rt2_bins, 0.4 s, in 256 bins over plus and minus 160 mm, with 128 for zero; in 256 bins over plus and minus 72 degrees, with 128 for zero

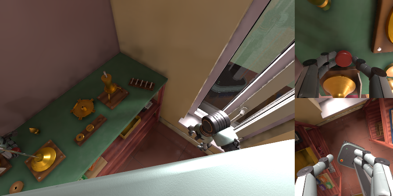R 261 -285 85, 1 -1 -100, -91 -41 0, 51, tips 0 -35 146, 12 33 146, -12 34 147. L 376 649 34, -8 12 -99, -84 -55 0, 36, tips 0 28 146, 12 -26 147, -12 -25 147. Base. Camera 120 -11 770, 53 -9 -84, -17 -99 0

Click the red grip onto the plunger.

0 128 128 128 128 128 128 151 128 128 128 128 128 128 128 128 128 128 128 128 128 128 128 219 128 102 116 128 149 120 128 145 121 128 128 128
